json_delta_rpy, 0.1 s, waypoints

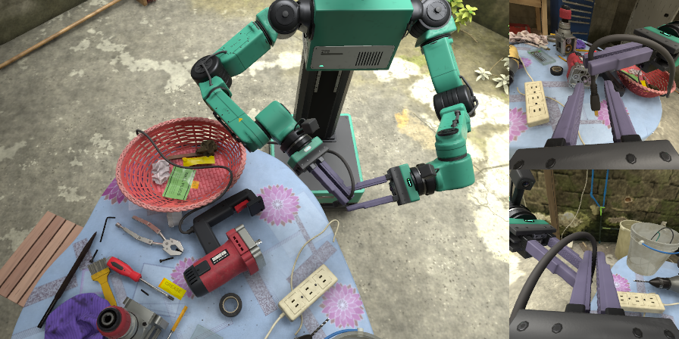R 595 -95 227, 75 63 -21, 65 -76 0, 6. L 585 -78 196, 15 -96 -25, -92 -22 31, 29. Camera 950 -294 936, -51 1 -86, 2 100 0

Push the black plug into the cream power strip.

{"right": {"position": {"x": 0.5, "y": 1.0, "z": 0.9}, "rotation": {"roll": 0.0, "pitch": 0.1, "yaw": 0.0}, "grip": 0.00}, "left": {"position": {"x": 2.8, "y": -7.0, "z": -1.3}, "rotation": {"roll": 0.0, "pitch": 0.1, "yaw": 0.2}}}
